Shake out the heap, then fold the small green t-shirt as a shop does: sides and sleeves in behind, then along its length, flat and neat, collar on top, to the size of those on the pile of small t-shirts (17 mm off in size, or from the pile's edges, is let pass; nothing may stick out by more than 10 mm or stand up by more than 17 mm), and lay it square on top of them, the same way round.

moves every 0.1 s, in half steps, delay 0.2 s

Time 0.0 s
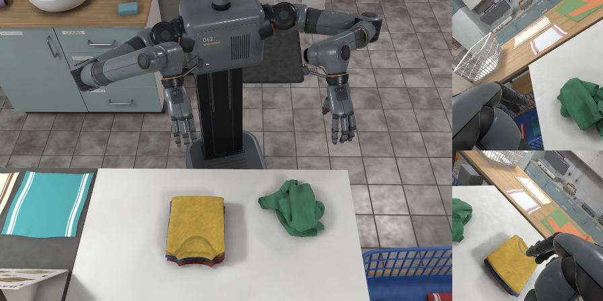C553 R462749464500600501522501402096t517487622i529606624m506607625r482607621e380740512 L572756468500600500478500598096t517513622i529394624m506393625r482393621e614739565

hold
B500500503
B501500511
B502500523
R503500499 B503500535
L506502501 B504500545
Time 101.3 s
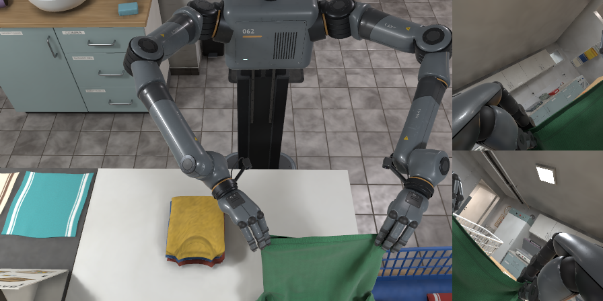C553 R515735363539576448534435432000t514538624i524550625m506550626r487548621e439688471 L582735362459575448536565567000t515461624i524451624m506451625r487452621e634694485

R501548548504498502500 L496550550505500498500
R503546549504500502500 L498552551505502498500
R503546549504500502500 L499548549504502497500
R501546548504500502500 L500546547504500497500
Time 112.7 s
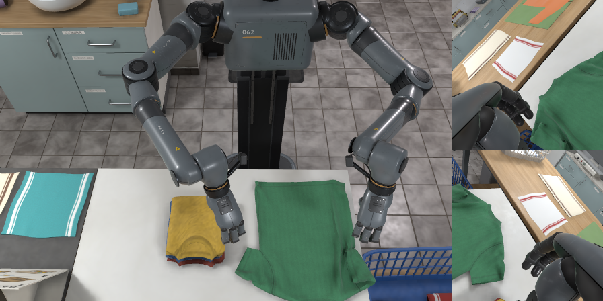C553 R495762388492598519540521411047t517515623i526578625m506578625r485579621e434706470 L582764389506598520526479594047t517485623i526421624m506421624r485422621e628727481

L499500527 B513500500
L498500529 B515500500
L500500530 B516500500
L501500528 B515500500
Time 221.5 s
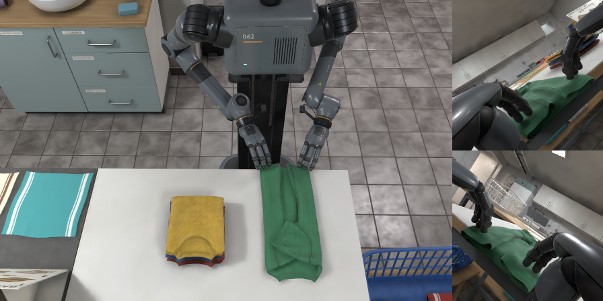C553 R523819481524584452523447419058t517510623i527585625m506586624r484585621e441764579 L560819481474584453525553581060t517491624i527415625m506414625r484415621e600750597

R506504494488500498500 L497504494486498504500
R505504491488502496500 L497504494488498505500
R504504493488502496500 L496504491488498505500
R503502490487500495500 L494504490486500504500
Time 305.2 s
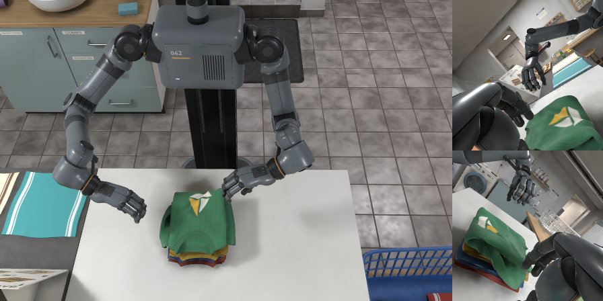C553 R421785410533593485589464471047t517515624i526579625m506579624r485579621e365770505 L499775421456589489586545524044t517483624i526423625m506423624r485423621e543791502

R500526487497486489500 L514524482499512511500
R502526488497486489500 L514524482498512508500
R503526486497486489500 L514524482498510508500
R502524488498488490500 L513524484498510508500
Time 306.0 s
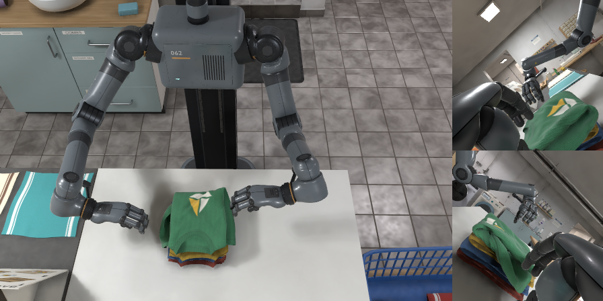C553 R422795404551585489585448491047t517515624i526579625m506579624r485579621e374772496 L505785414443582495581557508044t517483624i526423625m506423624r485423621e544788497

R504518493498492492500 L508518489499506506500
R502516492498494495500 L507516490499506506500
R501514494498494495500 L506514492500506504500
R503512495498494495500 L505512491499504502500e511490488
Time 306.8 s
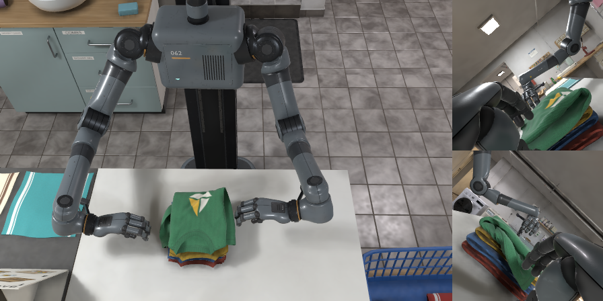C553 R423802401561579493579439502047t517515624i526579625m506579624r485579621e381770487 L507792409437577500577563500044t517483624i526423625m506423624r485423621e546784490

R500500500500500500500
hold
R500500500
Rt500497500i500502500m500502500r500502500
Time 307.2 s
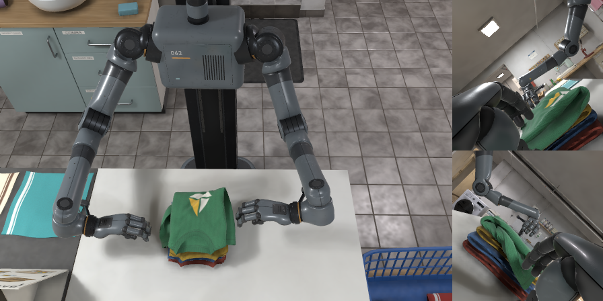C553 R424803401561579493579439503047t517515624i526579625m506579624r485579621e381769486 L508793409436577501577564499044t517483624i526423625m506423624r485423621e547783490

R502498501501500498500t500491500i501508500m500508500r499508500 L497500501
R505496498t500486500i501513500m500513500r499513500 L493500501
R508496498502500496500t500483500i502517500m500517500r499516500 L491502500
R510496498t500482499i501515500m500518500r499514500 L491502500
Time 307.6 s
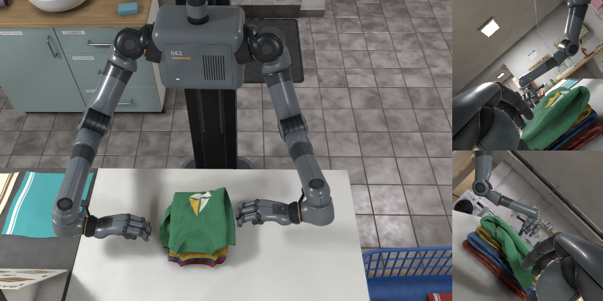C553 R424803401562578494579438503052t517513624i527581625m506581624r484581621e381770486 L508793409436577501577564499044t517483624i526423625m506423624r485423621e547783490

R513496498502500496500t500484498i501512499m500516500r499512500 L488500501
R515496497503500495500i501507499r499508500 L486500501
R515494497503500495500t500496499i501506499r499507500 L484502500
R518494496505500496500 L484502500
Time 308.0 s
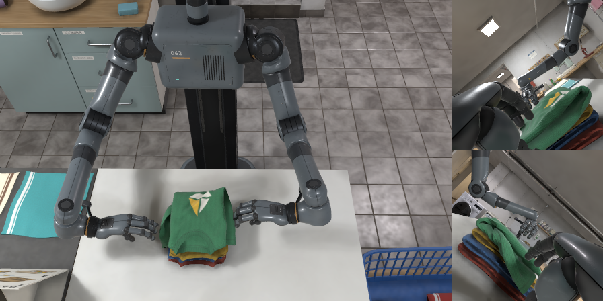C553 R426802400564577495577436502094t517491623i528600625m506602625r483599621e383770485 L506793409436577501577564499044t517483624i526423625m506423624r485423621e546784490

R519496494506500494500r500503500 L482502500
R521498495504498493500 L482502500
R520498497504500493500 L481502501
R520500497503500495500 L481502501
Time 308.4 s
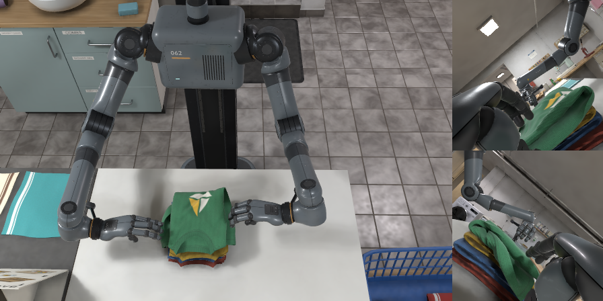C553 R430801399567574497574433500096t517487622i529605624m506607625r482607621e385769483 L502794409436577501577564499044t517483624i526423625m506423624r485423621e545784490

R520502497500500496500 L481502501
R521504495500500496500 L481502501
R519506494500500496500 L481502501
R520506492500500496500 L482502500
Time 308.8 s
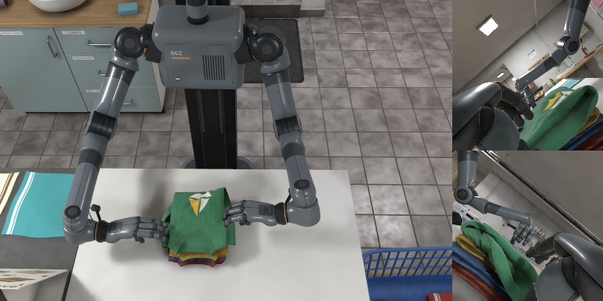C553 R435801399570571499571430499096t517487622i529604624m506607625r482607621e388769482 L498794409436577500577564499044t517483624i526423625m506423624r485423621e543785491

R521506495500500496500 L482502500
R521506495500500496500 L482502500
R520504497 L483502502
R522502498499500497500 L481502501
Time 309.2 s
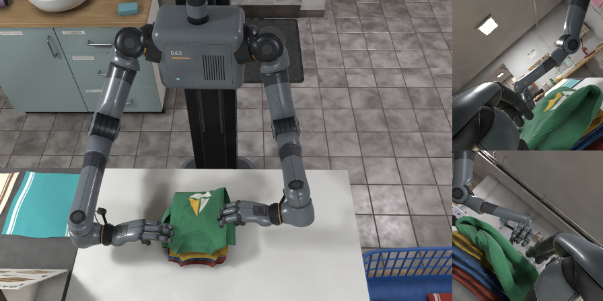C553 R439802397573569499569427499096t517487622i529604624m506607625r482607621e391769480 L494795409436577501577564499044t517483624i526423625m506423624r485423621e541785491

R521502500 L481502501
R521500500 L481502501
R522500501 L481502501
R522500501 L484500500
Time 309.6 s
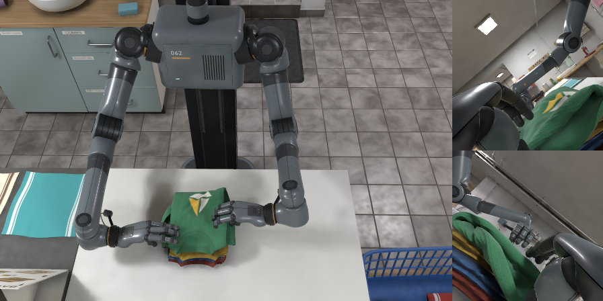C553 R444803397574567499567426499096t517487622i529604624m506607625r482607621e394769479 L490795409436577501577564499044t517483624i526423625m506423624r485423621e540786491

R518500500 L484498500
R516498500 L484500500
R513498500 L487500500
R513500500 L488500501
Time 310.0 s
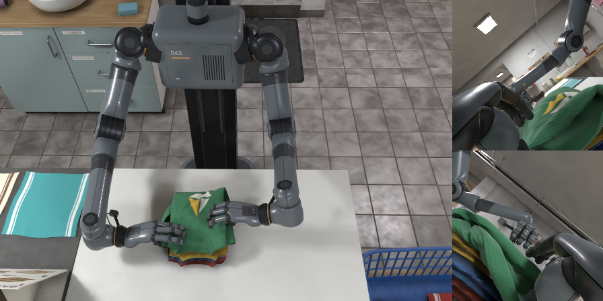C553 R448803397574567499567426499096t517487622i529604624m506607625r482607621e395770479 L486795409436577501577564499044t517483624i526423625m506423624r485423621e538786491

R512500499 L491500500
R509498500 L493500501e507498499
Lt500501500
hold
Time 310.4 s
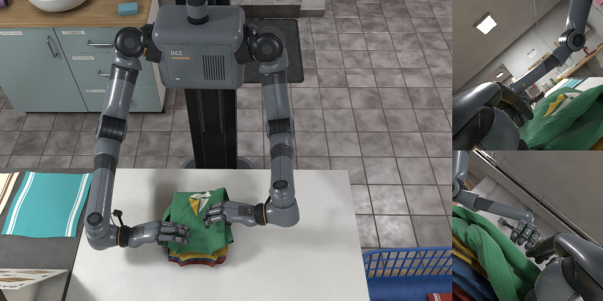C553 R451803397574567499567426499096t517487622i529604624m506607625r482607621e396771479 L483795409436577500577564499044t517483624i526423625m506423624r485423621e537786491

R500500500
hold
Rt500502501i500497501m500497500r500497500 Lt500497500i500503500m500503500r500503500
R498498499499500497500t500504502i500495501m500495500r500495500 Lt500495500i500505500m500505500r500505500
R495494497 L502500501r500505500
R494494499499500497500t500499500i500497500m500495500r500496500 Lt500496500i500505500m500505500r500506500
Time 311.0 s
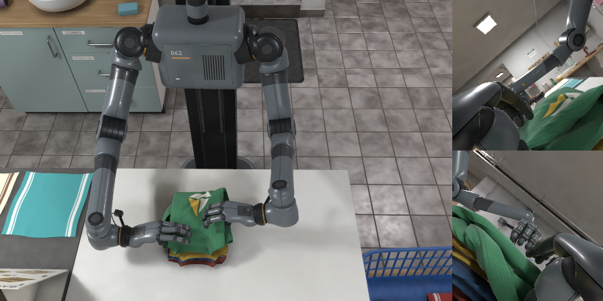C553 R452803397574567499567426499096t517488622i529604624m506606625r482606621e397771479 L483795409436577500577564499044t517483624i526423625m506423624r485423621e538786491

R494494499t500499500i500500499m500495500r500496500 L503500499t500496500i500505500m500505500r501506500
R495494502501500498500i500502498m500495500r500496500 L503498499t500496500i500505500m500505500r501506500
R495492502502500496500m500495500r500496500 Lt500496500i500505500m500505500r501506500
R495494502m500495500r500496500 L502498501t500496500i500505500m500505500r501506500
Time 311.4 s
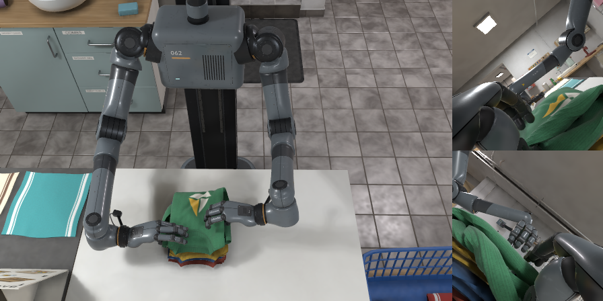C553 R451802396575566499566425500092t517489622i528594627m506600625r483600621e396770479 L483795409436577500577564499032t517478624i526430625m506430624r485430621e538786491

R496494500499500497500i500499499m500495500r500496500 Lt500496500i500505500m500505500r501506500
R496494500499500497500i500496500m500495500r500496500 L502500501t500495500i500505500m500505500r501506500
R496496500i500495500m500495500r500496500 L503500499t500495500i500505500m500505500r501506500
R496496500499500497500t500499500i500495500m500495500r500496500 Lt500495500i500505500m500505500r501506500
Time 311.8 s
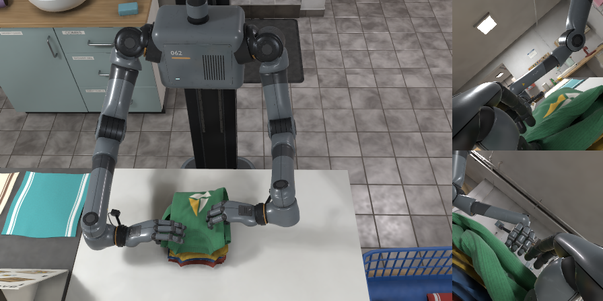C553 R449800397577564499564423499091t517488622i528597625m506594625r483595621e396770479 L484795409436577500577564499022t517474624i525436625m506436624r486438621e539786491

R496494500i500495500m500495500r500496500 L502498501t500495500i500505500m500505500r501506499
R493494501501500498500i500495500m500495500r500496500 L504498502t500495500i500505500m500505500r501506499
R493496501501500498500i500495500m500495500r500496500 Lt500495500i499505500m500505500r501506500
R495498502500500496500i500495500m500495500r500496500 Lt500495500i499506500m500505500
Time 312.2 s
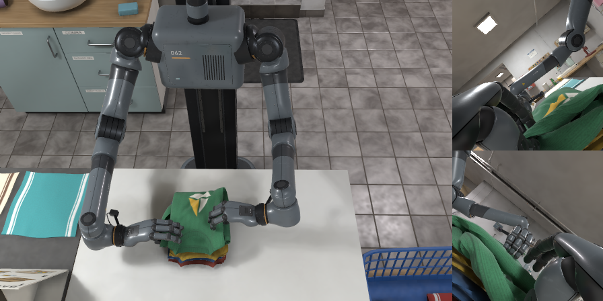C553 R449799396578563499563422500085t517487622i528590625m506588625r483591621e396770479 L484795409436577500577564499011t517469624i525442625m506442625r487445621e539786491

R496496500i500495500m500495500r500495500 Lt500494500i499506500m500505500r500504500
R496496500499500497500i500495500m500495500r500495500 L503500499t500494500i499507499m500505500
R496496500i500495500m500495500r500495500 Lt500492499m500506499
R495498502501500498500i500495500m500495500r500495500 Lt501488496i499508497m500504498
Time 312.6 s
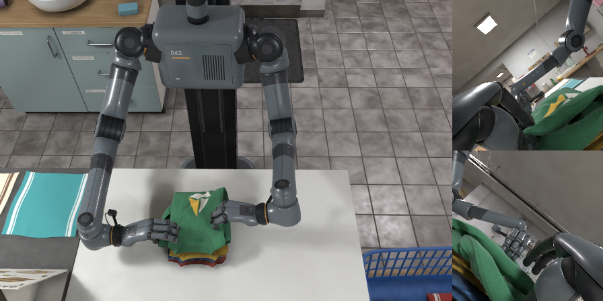C553 R447798397579561499561421499079t517487622i527584625m506582625r484586621e395770479 L485795409436577500577564499002t516465624i524446626m506447625r487451621e539786491

R495498502501500498500i500495500m500495500r500495500 Lt503472489i499516493m500509495
R494498499499500497500i500495500m500495500r500495500 Lt506459480i498524489m500513493
R494500499499500497500i500495500m500495500r500495500 Lt507456477i498525487m500514492
R496502500i500495500m500495500r500495500
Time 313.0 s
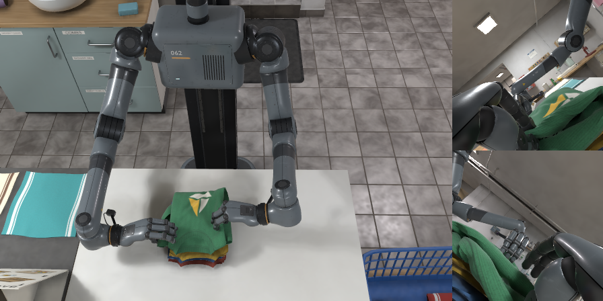C553 R446798397580560499560420499073t517487622i526578625m506576625r484580621e395770479 L485795409436577500577564499000t516466625i524449625m506449626r487452621e539786491

R495502502501500498500i500495500m500495500r500495500
R495502502500500496500i500495500m500495500r500494500
R496502500i500495500m500495500r501494500
R497502501i500495500m500495500r501494500
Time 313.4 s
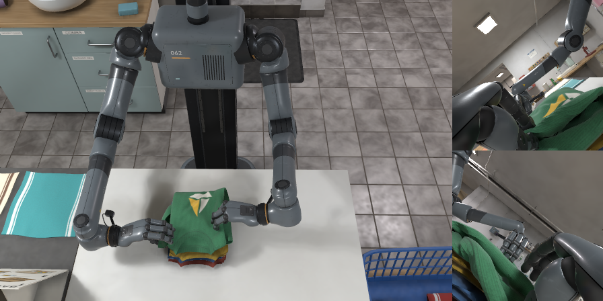C553 R445798397581559499559419499067t517487622i526572625m506570625r485574621e395769478 L485795409436577500577564499000t516464625i524449625m506449625r487452621e539786491

R496502500i500495500m500495500r501494500
R496502500i500495500m500495500r501494500
R496500500i500495500m500495500r501494500
R496502500i499495500m500495500r501494500
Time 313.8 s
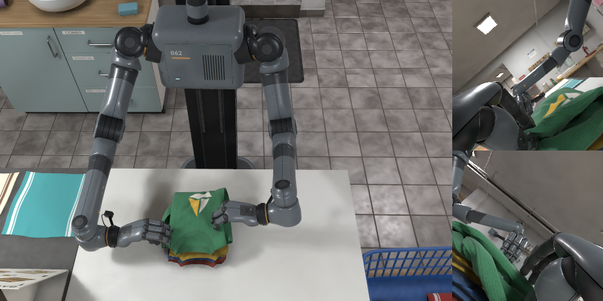C553 R444798397582557499557418499061t517487622i525566625m506564625r486566621e395769478 L485795409436577500577564499000t516464625i524448625m506449625r487452621e539786491

R496504500i499495500m500494500r501494500
R497504501i499494500m500494500r501494500
R497504501i499494500m500494500r501494499
R496504500i499494500m500494500r501494499
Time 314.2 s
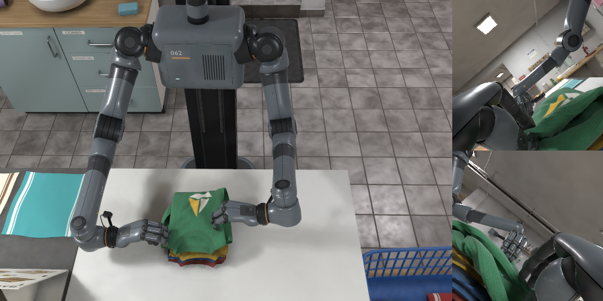C553 R443799396582557499557418499055t517487622i525560625m506558625r486559621e395768477 L485795409436577500577564499000t516464625i524448625m506449625r487452621e539786491

R496504500i499494499m500494499r501494500
Ri499494499m500495499
R497502501i499494499r500496500
Rt500507502i500499500m500501500
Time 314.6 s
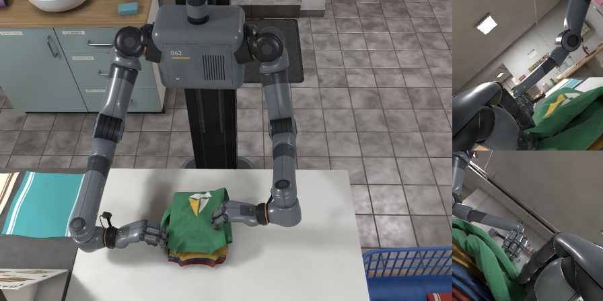C553 R442800397582557499557418500048t517487622i524553625m506550625r487552621e395767477 L485795409436577500577564499000t516464625i524448625m506449625r487452621e539786491

Rt500522504i499493497m500497498
Rt500507502i500500499m500502501r500501500
Rt500505500i500505501m500503501r500503500
hold
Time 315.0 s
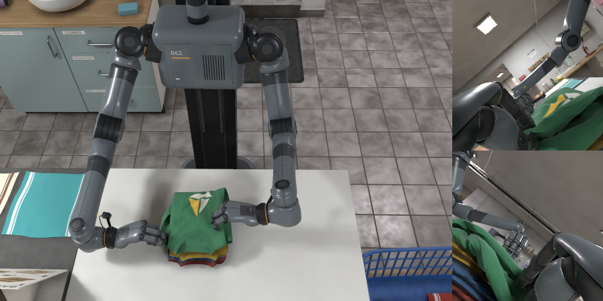C553 R442800397582557499557418499037t517494624i523546623m506548624r487548621e395767477 L485795409436577500577564499000t516464625i524448625m506449625r487452621e539786491

hold
Rt500501500r500501500
Rt500502500
hold
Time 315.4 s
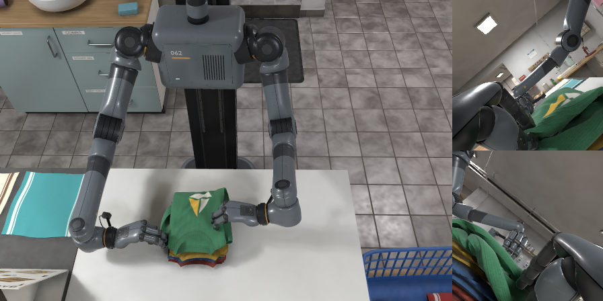C553 R442800397582557499557418499032t517500624i523546624m506551625r487551621e395767477 L485795409436577500577564499000t516464625i524448625m506449625r487452621e539786491

hold
Rt500502500
hold
Rt500503500
Rt500504500
Rt500505500
Rt500509500
Rt500513500i500501501m500496500r500496500
Rt500517500
Rt500515499
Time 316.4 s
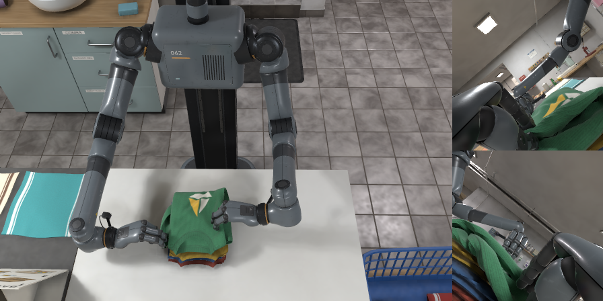C553 R442800397582557499557418499023t517509624i523547624m506551625r487551621e395767477 L485795409436577500577564499000t516464625i524448625m506449625r487452621e539786491

Rt500514499
Rt500510499
Rt500508500
Rt500506500
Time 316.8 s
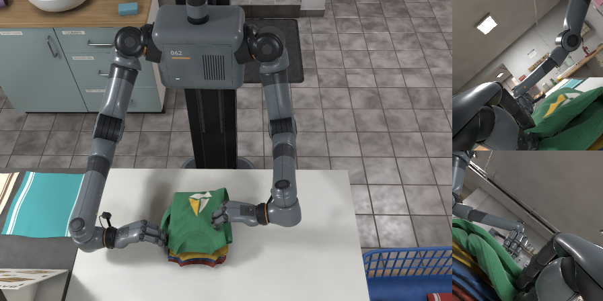C553 R442800397582557499557418499004t517527623i524548624m506547625r487547621e395767477 L485795409436577500577564499000t516464625i524448625m506449625r487452621e539786491

Rt500506500
Rt500506500
Rt500507500i500501501
Rt500507499
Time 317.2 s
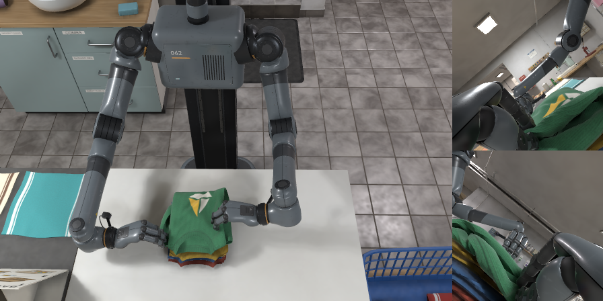C553 R442800397582557499557418499000t517533624i524549624m506547625r487547621e395767477 L485795409436577500577564499000t516464625i524448625m506449625r487452621e539786491

Rt500508499
Ri500497499m500499499
Rt502519493i499489495m500494496
R497500501t504533485i498481491m500490494
R496500500t506540478i498475487m500488492 L500498500
R493500501
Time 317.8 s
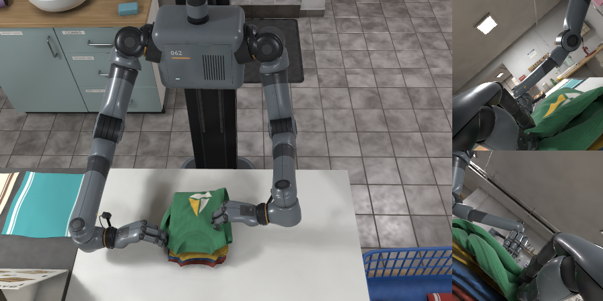C553 R442800397582557499557418499000t517537625i524550625m506548625r487547621e395767477 L485795409436577500577564499000t516464625i524448625m506449625r487452621e539786491

R490500502501500503500m500488493 L500496500
R486500501t507530482
R487500500501500503500i498479489
R487502500t507530483 L502498501
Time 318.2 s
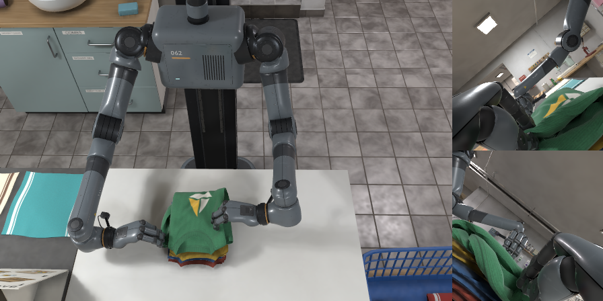C553 R440800397581558499558419499000t515546621i523547624m506547624r487547621e395767477 L485794409436577500577564499000t516464625i524448625m506449625r487452621e539786491

R487502500499500502500 L502496501
R487500500498500504500
R488500501t502495502i500503501m500503500r500504500 L500496500
R487502502501500503500
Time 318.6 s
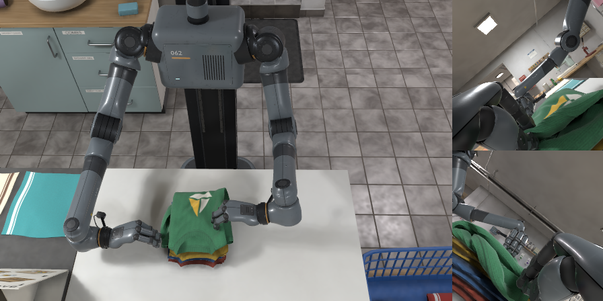C553 R437801397581559499559419499000t515546621i523547624m506547624r487547621e394766476 L485794409436577500577564499000t516464625i524448625m506449625r487452621e539786491

R487502500501500503500t502497501i500502500m500503500 L502496501
R488500501t503513494i499490495m500498498
R493498501t502513494i499490495
R495500502t502508496i499493497m500499499
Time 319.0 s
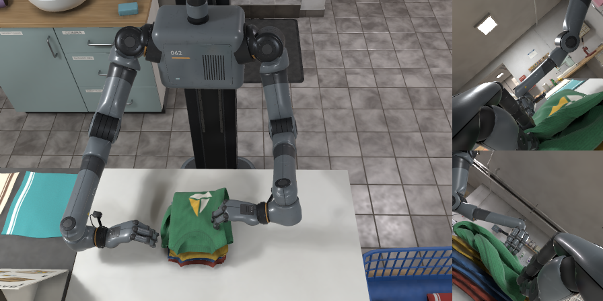C553 R434801397579561499561421499000t516544622i524552625m506550624r487551621e393765476 L485793409436577500577564499000t516464625i524448625m506449625r487452621e539786491

Rt501499499i500498499m500501500
Rt500495500i500499500m500502501
Rt500495500i500500501
hold
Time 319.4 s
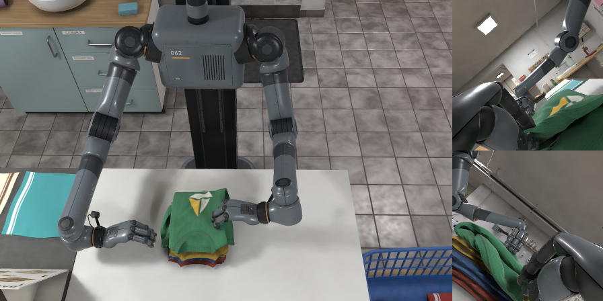C553 R433801397579561499561421499000t516546621i524552625m506550624r487551621e392765476 L485793409436577500577564499000t516464625i524448625m506449625r487452621e539786491

Rm500502501
hold
Rt500505498i500496498m500499499
Rt502519492i499488494m500494496
Rt505530484i499481490m500489494
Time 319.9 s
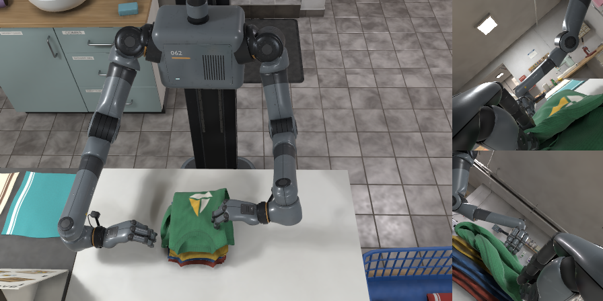C553 R433801397579561499561421499000t515541621i524553626m506553626r487551621e392765476 L485793409436577500577564499000t516464625i524448625m506449625r487452621e539786491

Rt504523488i499486493m500492496
Rt503514493i499491496m500494497
Rt502506497i500496498m500496498
Rt501498500i500500501m500499500
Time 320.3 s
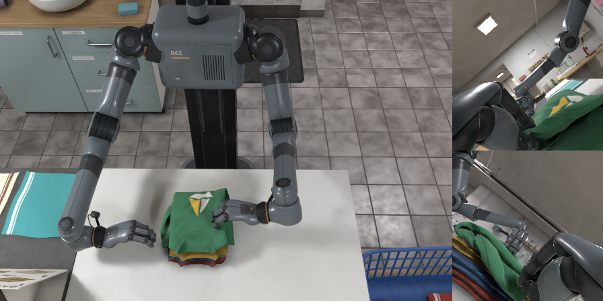C553 R433801397579561499561421499000t514546619i524550624m506552625r487551621e392765476 L485793409436577500577564499000t516464625i524448625m506449625r487452621e539786491

Rt500494501i500502501m500500501
Rt500495501
hold
hold
Rm500499499
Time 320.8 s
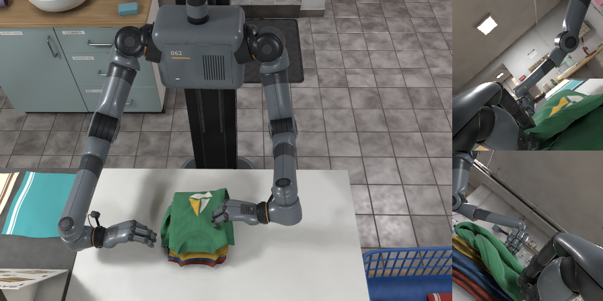C553 R433801397579561499561421499000t514540620i524550625m506553626r487551621e392765476 L485793409436577500577564499000t516464625i524448625m506449625r487452621e539786491

hold
Rm500499499
Rm500499499
Rt500496502i501508503m500504500r500505500
Rt500493502i501510502m500509500r499507500
Rr499508500
Rt501497501i501512502m500512503r499516504
Ri501509502m500516505r499516504
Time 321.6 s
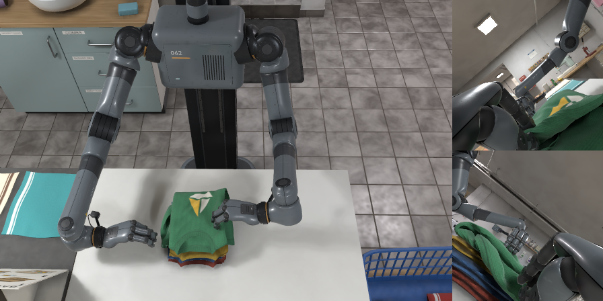C553 R433801397579561499561421499004t514535622i524554626m506557625r487556621e392765476 L485793409436577500577564499000t516464625i524448625m506449625r487452621e539786491

Rm500517505r499516503
Ri501508501m500517503r499516502
Ri501509501m500517502r499516501
Rt501501501m500517501r498517500
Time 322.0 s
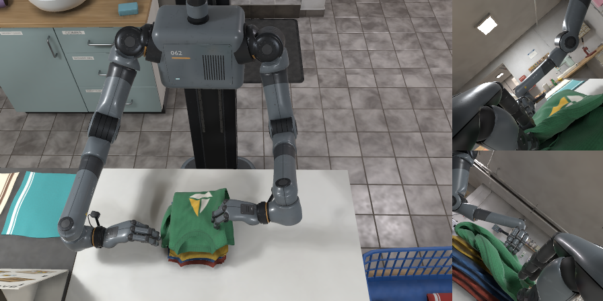C553 R433801397579561499561421499019t515534623i525563628m506575630r485574625e392765476 L485793409436577500577564499000t516464625i524448625m506449625r487452621e539786491

Ri501507501m500517500r498517498
Ri501507500m500518498r498517497
Ri501508500m500517497r498516496
Ri501511500m500516496r498516495
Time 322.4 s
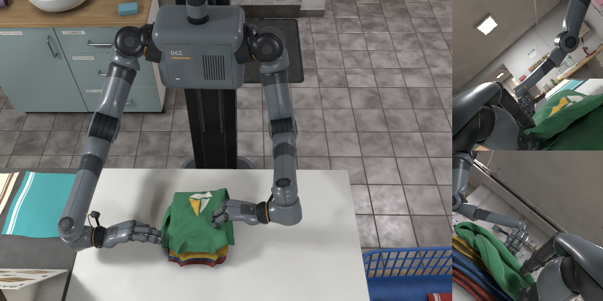C553 R433801397579561499561421499033t515534624i526570629m506596631r483595625e392765476 L485793409436577500577564499000t516464625i524448625m506449625r487452621e539786491

Rm500508496r499506497
Ri501507499m500512495r499514494
Ri501512498m500513494r499515493
Rm500515494r498515492
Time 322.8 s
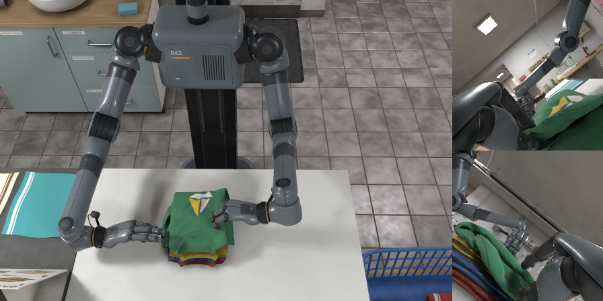C553 R433801397579561499561421499046t516534624i527581629m506613627r482611620e392765476 L485793409436577500577564499000t516464625i524448625m506449625r487452621e539786491

Ri502516497m500512493r499509494
Ri502516496m500508494
Ri502516496
Ri502515495
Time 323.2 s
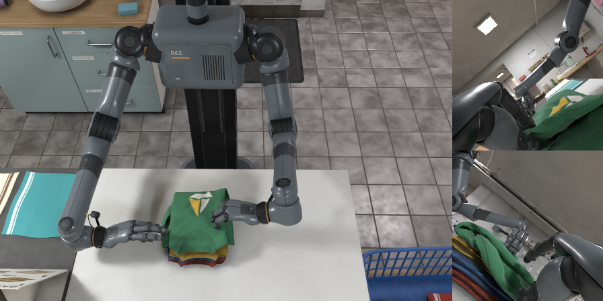C553 R433801397579561499561421499062t516534624i528596626m506630619r480628612e392765476 L485793409436577500577564499000t516464625i524448625m506449625r487452621e539786491

Ri501513495m500501500
Ri501510495
Ri501508496
Ri501506496
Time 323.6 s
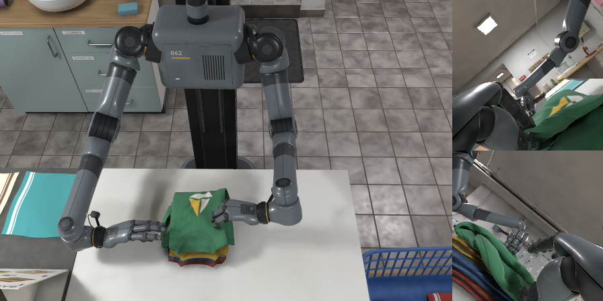C553 R433801397579561499561421499073t516535624i530614620m506633617r480629611e392765476 L485793409436577500577564499000t516464625i524448625m506449625r487452621e539786491

Ri501506496
Ri501506496
R500502500
R500506500i501506496
R500510500t500501500i501506496
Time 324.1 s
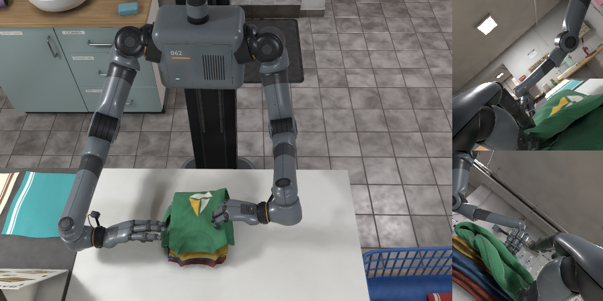C553 R433801397579561499561421499075t516534624i530618618m506633617r480629611e392765476 L485793409436577500577564499000t516464625i524448625m506449625r487452621e539786491

R500512500t500501499i501506496
R500512500i501506496
R500514500t500501499i501505496
R501516498t500502499
